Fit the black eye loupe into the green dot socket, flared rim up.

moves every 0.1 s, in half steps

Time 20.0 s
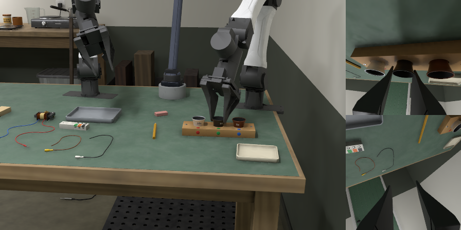C518 R452567544534565432593466515046 L531595529463577447586507450037

hold
hold
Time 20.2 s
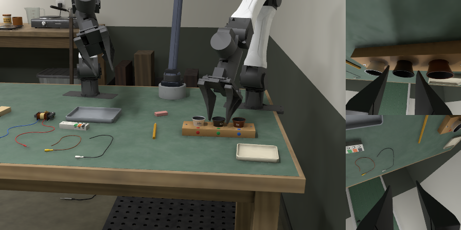C518 R452567544534565432593466515046 L531595529463577448586507450051

hold
L502498502500500500500
L505478507
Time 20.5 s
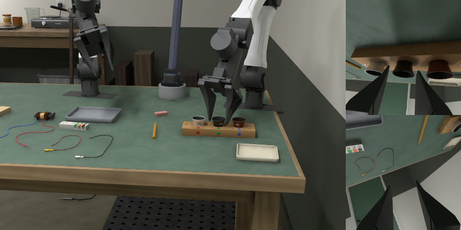C518 R452567544534565432593466515046 L531595529463577448586507450051

L509454514
L519426528
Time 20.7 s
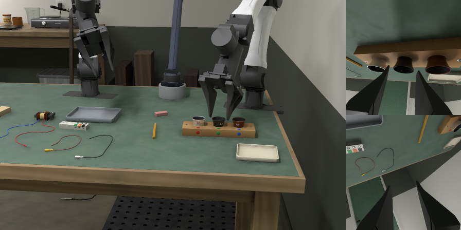C518 R452567544534565432593466515046 L531591530463577447586507450051

L528410542
L530414545
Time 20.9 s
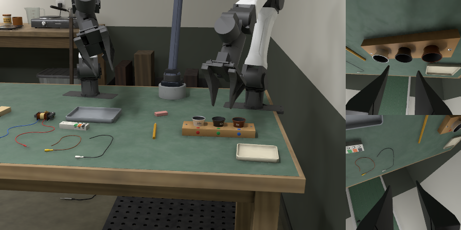C518 R452567544534565432593466515046 L533585532463577447586507450051

L525436538
L516464523
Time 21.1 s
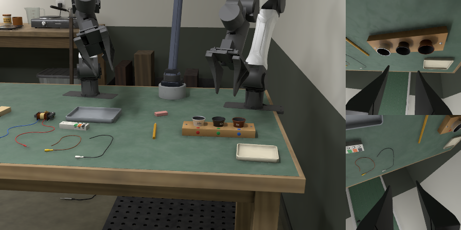C518 R452567544534565432593466515046 L536577536463577447586507450051

hold
L502496502
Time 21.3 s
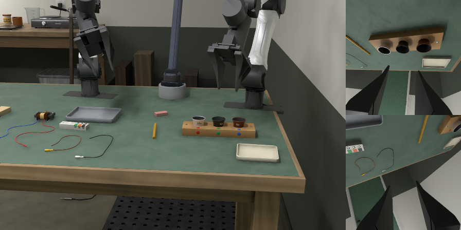C518 R452567544534565432593466515046 L537574538464577448586507450051

hold
L500498500
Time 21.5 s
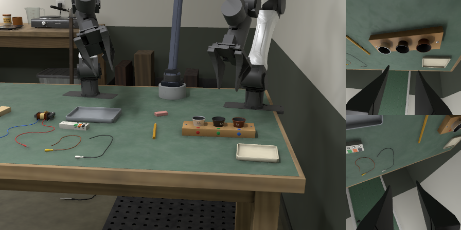C518 R452567544534565432593466515046 L537574538464577448586507450051

hold
hold
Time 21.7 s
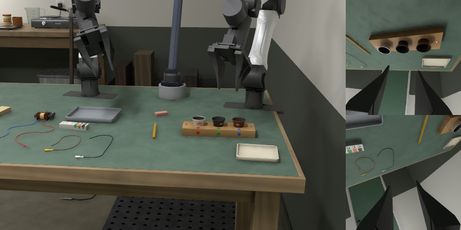C518 R452567544534565432593466515046 L537574538464577447586507450051

hold
hold
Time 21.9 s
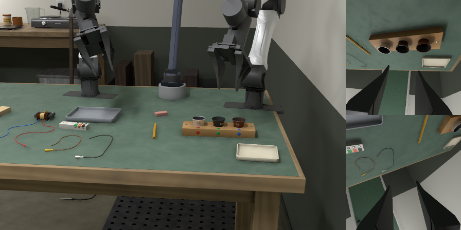C518 R452567544534565432593466515046 L537574538464577447586507450051

hold
hold
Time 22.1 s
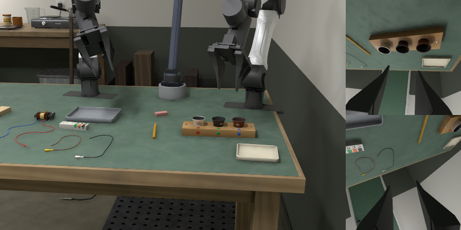C518 R452567544534565432593466515046 L537574538464577447586507450051

done
